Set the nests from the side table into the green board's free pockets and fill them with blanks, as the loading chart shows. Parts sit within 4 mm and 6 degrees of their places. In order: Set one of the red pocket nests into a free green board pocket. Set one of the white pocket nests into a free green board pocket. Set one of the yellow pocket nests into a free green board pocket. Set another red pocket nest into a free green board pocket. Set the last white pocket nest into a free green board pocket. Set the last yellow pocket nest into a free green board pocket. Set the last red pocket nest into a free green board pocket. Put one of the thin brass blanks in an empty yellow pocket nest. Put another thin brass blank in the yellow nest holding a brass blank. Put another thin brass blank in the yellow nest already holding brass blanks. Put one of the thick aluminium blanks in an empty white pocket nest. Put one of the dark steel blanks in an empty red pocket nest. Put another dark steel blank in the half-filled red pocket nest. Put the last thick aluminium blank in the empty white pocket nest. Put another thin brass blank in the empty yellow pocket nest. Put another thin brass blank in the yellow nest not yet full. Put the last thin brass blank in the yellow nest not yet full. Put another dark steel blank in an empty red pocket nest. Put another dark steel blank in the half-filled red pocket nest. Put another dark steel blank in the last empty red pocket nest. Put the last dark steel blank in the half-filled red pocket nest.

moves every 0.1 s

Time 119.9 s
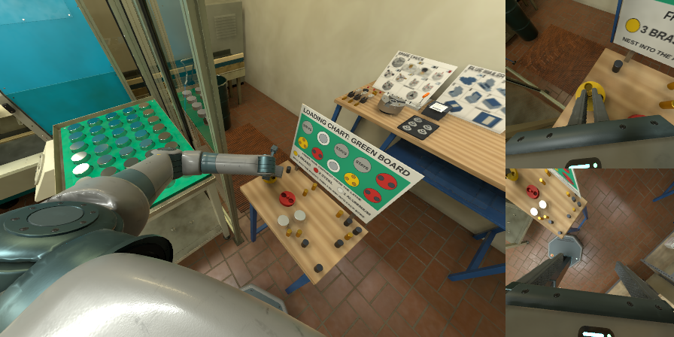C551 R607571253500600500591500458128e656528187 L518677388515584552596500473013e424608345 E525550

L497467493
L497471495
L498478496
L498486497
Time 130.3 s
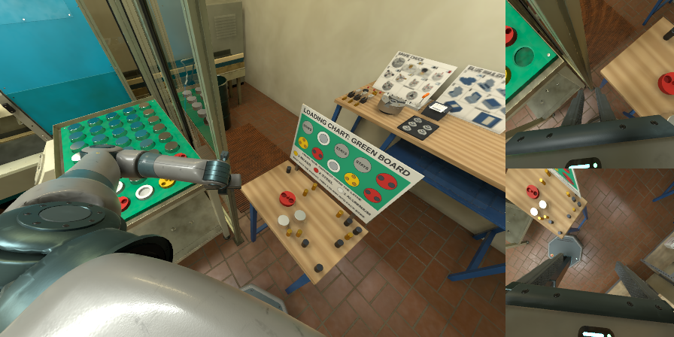C551 R608571253500600500591500458128e656528188 L472663354499592539600500501028e388597335 E525550

L574499493495516500500e564519526
L574500494495516500500e565516523
L574499496495515500500e566513521
L574499497495515500500e567509519
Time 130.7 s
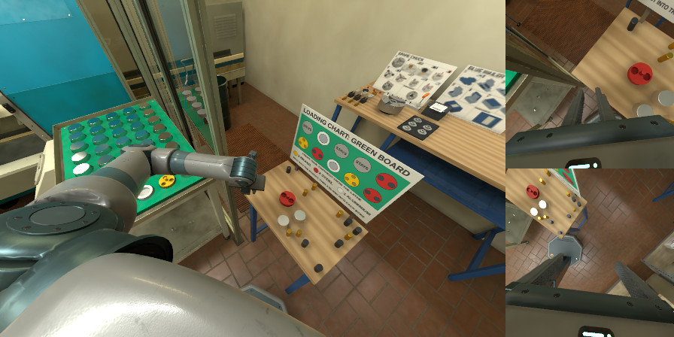C551 R607571253500600500591500458128e656528187 L496664352505594533599500484028e409603343 E525550

L574499498496515500500
L573499498496514501500
L571500499496513501500
L565502500497511501500
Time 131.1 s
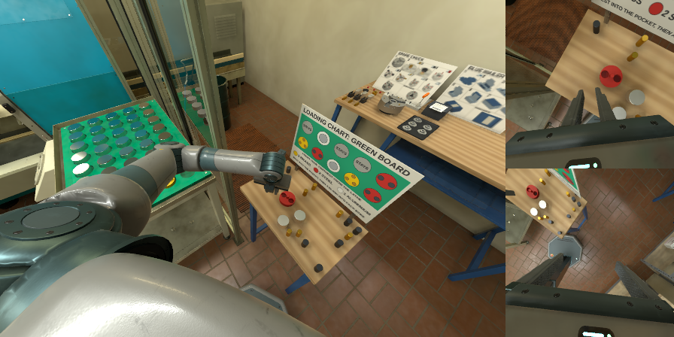C551 R607571253500600500591500458128e656528187 L520664352508596527595501469028e431605348 E525550

L555506501498509500500
L541508501
L525510501499503499500e523501499
L513509500
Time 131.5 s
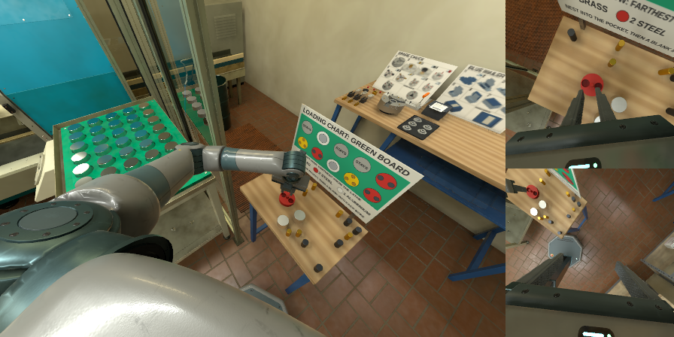C551 R607571253500600500591500458128e655528187 L535666353510597524592501461028e444606348 E525550

hold
hold
L499500500
hold
hold
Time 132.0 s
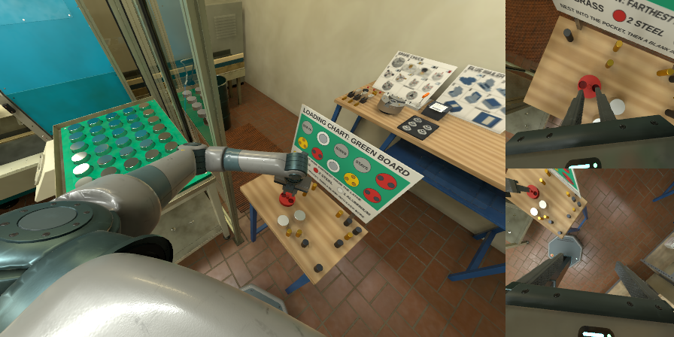C551 R607571253500600500591500458128e655528187 L537668353510597524592500461028e446607348 E525550

hold
hold
L497499500
hold
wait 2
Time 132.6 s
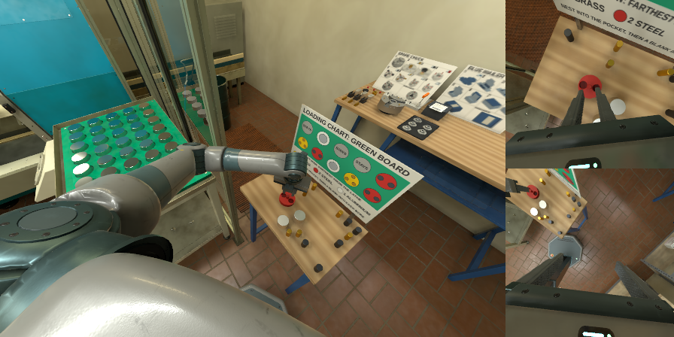C551 R607571253500600500591500458128e655528187 L536668353510597524592500461028e445607348 E525550

L499505501
L499511502
L500520504
L501525506
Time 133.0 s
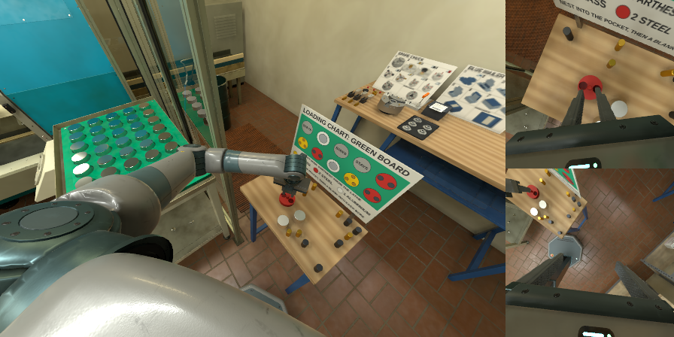C551 R607571253500600500591500458128e655528187 L537672354510597524592500461028e445608347 E525550

L502527507
L502525507
L501521505
L501516503
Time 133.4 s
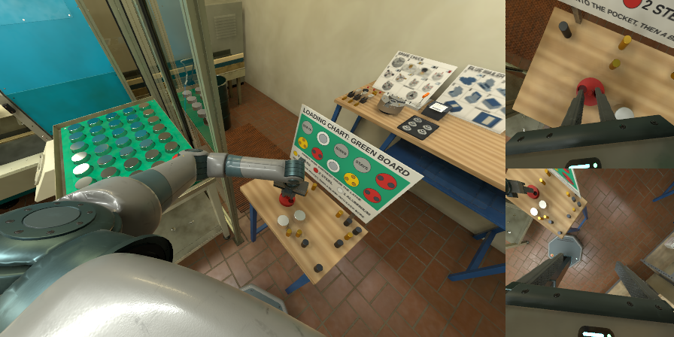C551 R607571253500600500591500458128e655528187 L538680356510597523592500461028e446611345 E525550

L500510502
L500506501
hold
L499501500
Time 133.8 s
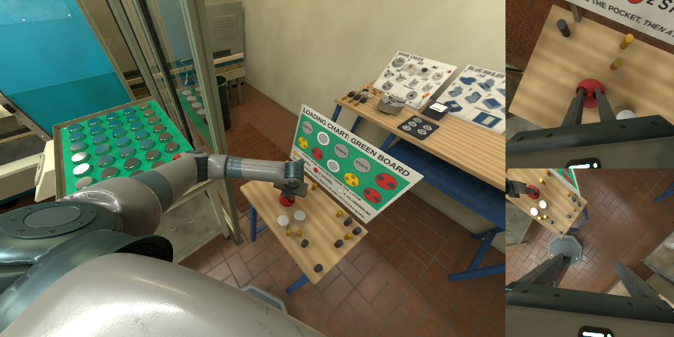C551 R607571253500600500591500458128e655528187 L538683357510597524592500461028e446612344 E525550

hold
L499500500500500500472
hold
L498499499
hold
L498498499
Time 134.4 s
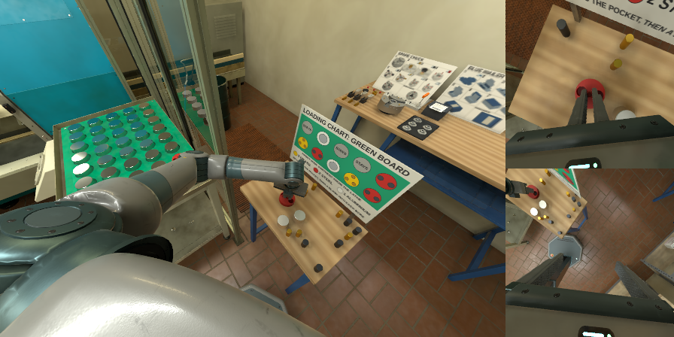C551 R607571253500600500591500458128e655528187 L538683357510597524592500461013e446612344 E525550

L499495499
L499489499
L498480498
L498472498e501487509
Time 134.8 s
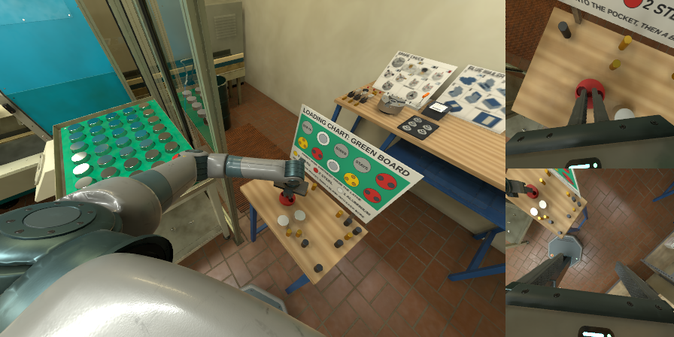C551 R607571253500600500591500458128e655528187 L538679356510597524592500461013e446611345 E525550

L498467497
L498467497
L498472497
L498478498
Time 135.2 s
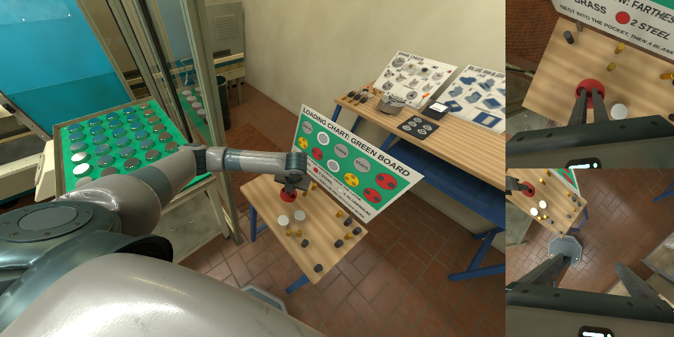C551 R607571253500600500591500458128e655528187 L538670356510597524592500461013e446607348 E525550

L498486499
L498492499
hold
hold
hold
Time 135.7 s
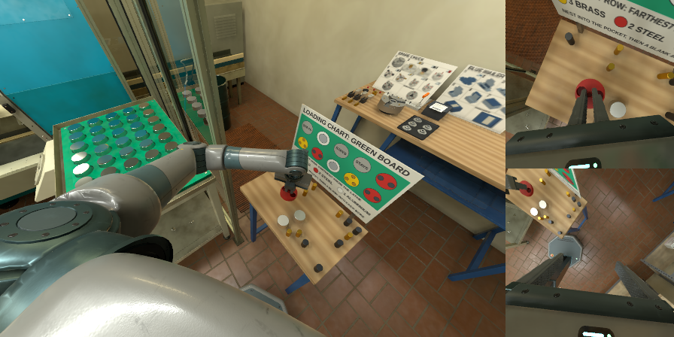C551 R607571253500600500591500458128e655528187 L537667355510597524592500461013e446606348 E525550

L498495500
L496490499
L488483498
L477479496500498500500
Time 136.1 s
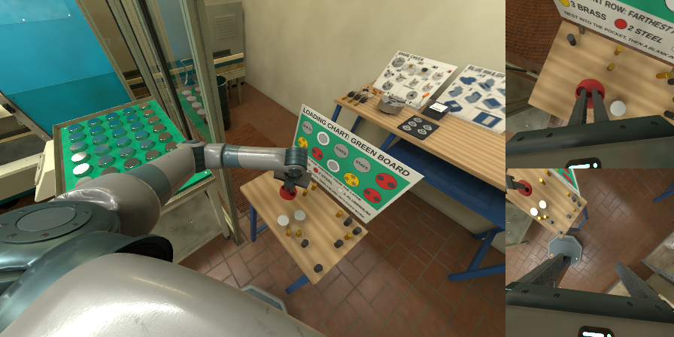C551 R607571253500600500591500458128e655528187 L536664355510597524592500461013e445605349 E525550

L461480494500495500500
L447485492500491500500e458494501
L436491492500487500500
L429495492500485500500
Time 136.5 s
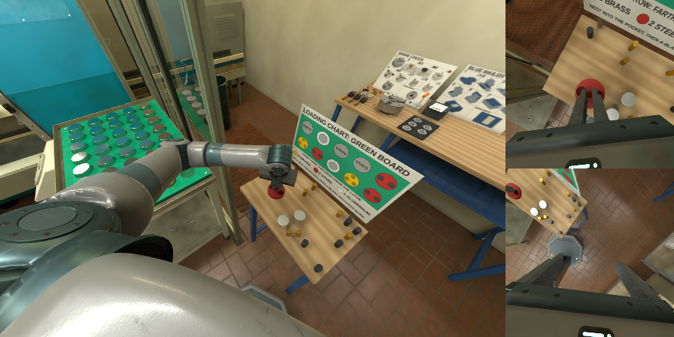C551 R607571253500600500591500458128e655528187 L520659353508596525596500470013e433603349 E525550

L427498491500483500500
L425499491500483501500
L425499491500482501500e438493485
L425499492500481501500e437488484
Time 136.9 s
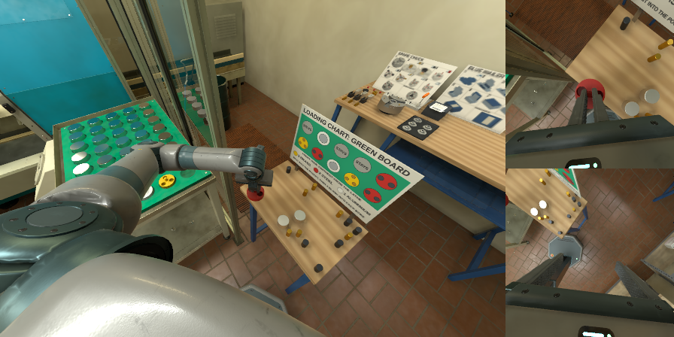C551 R607571253500600500591500458128e656528187 L496659351503596526599500489013e413603345 E525550

L424500493499480500500
L424500495499480500500
L424499497500480500500
L424499498500480501500
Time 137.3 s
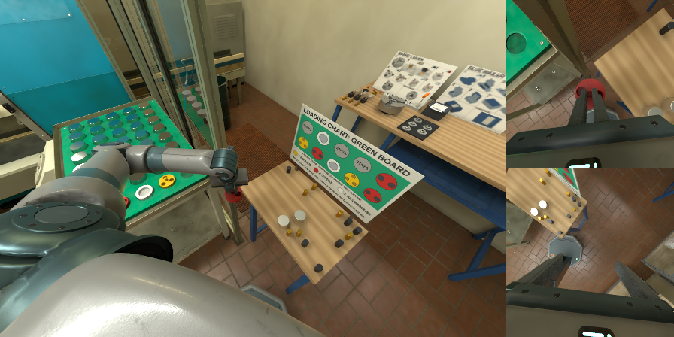C551 R607571253500600500591500458128e656528187 L475659349498597526600499509013e392597338 E525550

L425499501500480501500
L425499504500480500500
L426499509500480500500
L427499514500479500500
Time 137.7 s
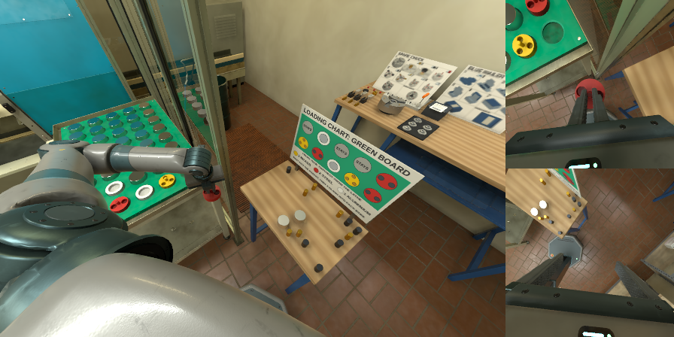C551 R608571253500600500591500458128e656528187 L448659351492597524594500533013e372586328 E525550

L430499522500479501500
L434498530500480501500
L440498539500480500500
L446498547500480500500e486472492
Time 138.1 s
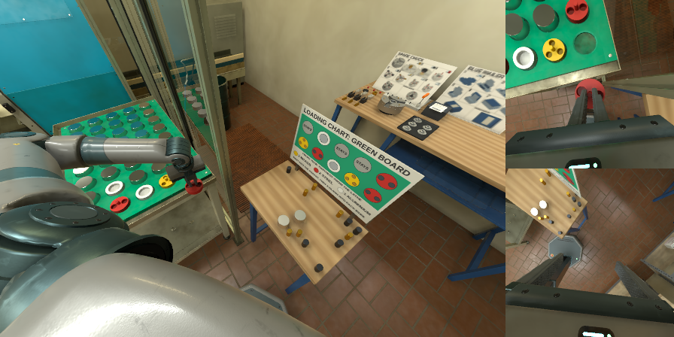C550 R608571253500600500591500458128e656528188 L430660360487597522586500552013e361574320 E525550

L453498554501480500500e495484499
L459498559501481500500
L465500561501482500500
L470502561501483500500
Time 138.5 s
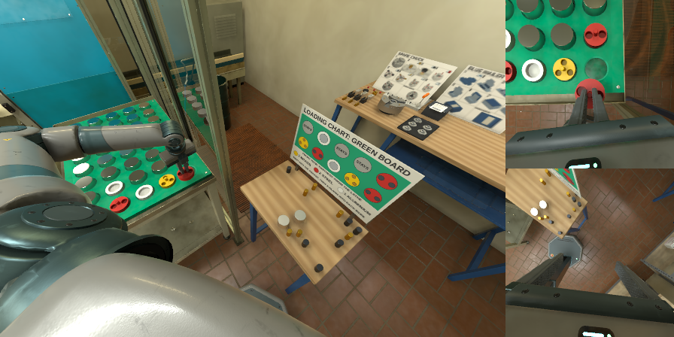C551 R608571253500600500591500458128e656528188 L415660380482597518571500571013e360570320 E525550

L476508555501487501500
L482514545501491501500
L489521531501495501500
L494526517
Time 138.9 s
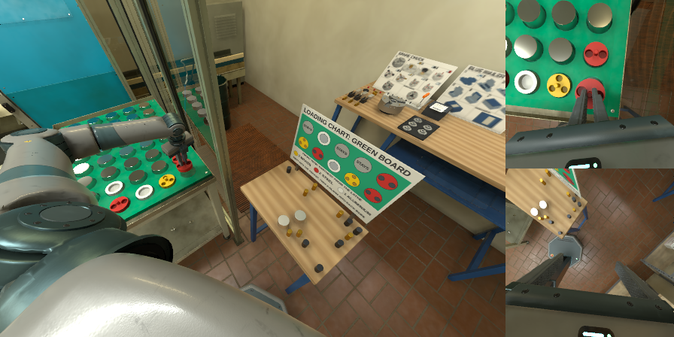C551 R608571253500600500591500458128e656528187 L409665395480597516563500578013e365575325 E525550

L498525507
L500520501
L501511500
hold
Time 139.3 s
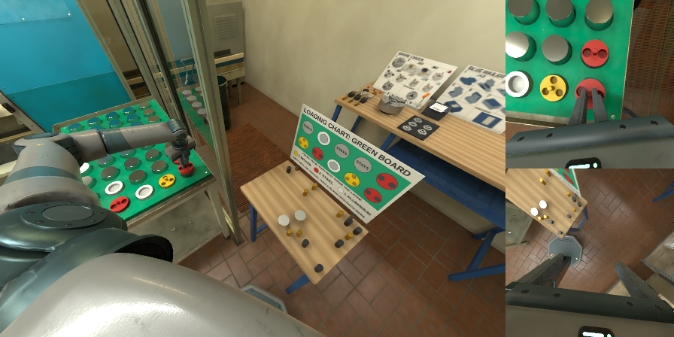C551 R608571253500600500591500458128e656528187 L409671396479596516563500578013e367579326 E525550

L500501499
hold
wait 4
L501498498
hold
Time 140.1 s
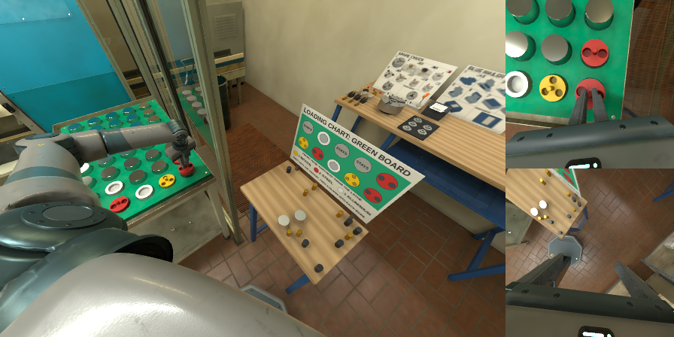C551 R608571253500600500591500458128e656528187 L409672396479596516563500578013e367579326 E525550

L501498498
hold
hold
L500501499500500499500
L499504500
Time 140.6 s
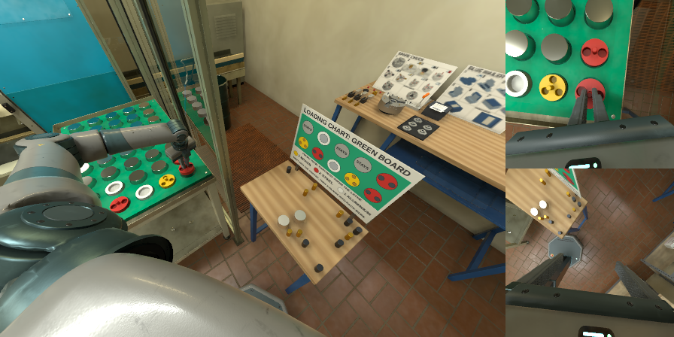C551 R608571253500600500591500458128e656528187 L409672396480597516563500578013e367579326 E525550

L499506500
L499507500
L499506500
L499506499
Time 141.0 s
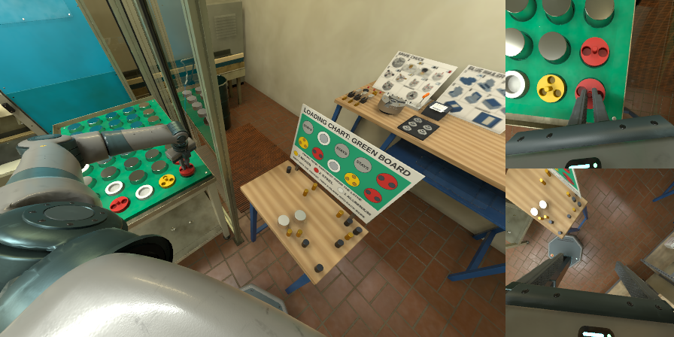C551 R608571253500600500591500458128e656528187 L408674396480597516563500578013e368580326 E525550

L500505499
L500505499
L500505499
L500505499
